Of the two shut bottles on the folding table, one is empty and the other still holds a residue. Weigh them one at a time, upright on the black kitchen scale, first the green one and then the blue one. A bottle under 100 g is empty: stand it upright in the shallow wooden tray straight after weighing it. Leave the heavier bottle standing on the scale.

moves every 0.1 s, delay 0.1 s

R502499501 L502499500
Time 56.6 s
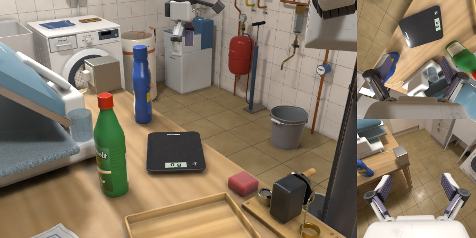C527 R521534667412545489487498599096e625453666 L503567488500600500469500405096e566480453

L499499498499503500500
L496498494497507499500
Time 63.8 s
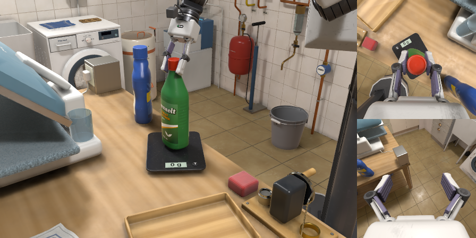C527 R521534667412546489487498599096e625453666 L496578485472582450413500549033e550472481

hold
L501499500
hold
L501498500
hold
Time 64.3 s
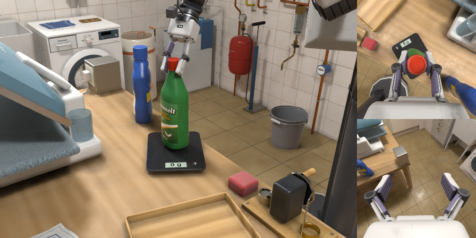C527 R521534667412546489487498599096e625453666 L496578485472582450413500549033e550472481

L501499500
hold
L501499500
L501499500
L502502500
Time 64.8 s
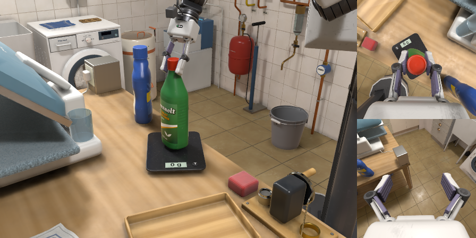C527 R521534667412546489487498599096e625453666 L495578485472582450413500549033e550472481

L502506500
L502507500
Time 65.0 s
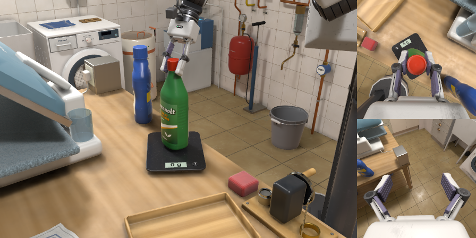C527 R521534667412546489487498599096e625453666 L495579485472582450413500549033e550473481

L501505500
L501502501
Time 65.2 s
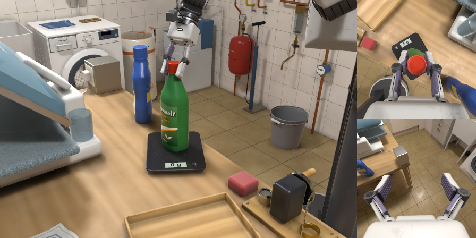C527 R521534667412546489487498599096e625453666 L496581485472582450413500549033e549474481

hold
L501501500
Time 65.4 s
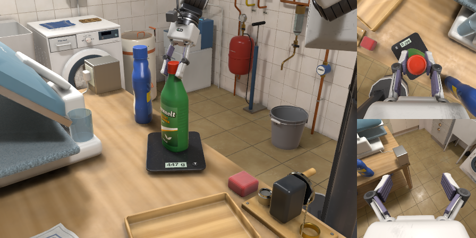C527 R521534667412545489487498599096e625453666 L496581485472582450413500549033e548474482

hold
hold
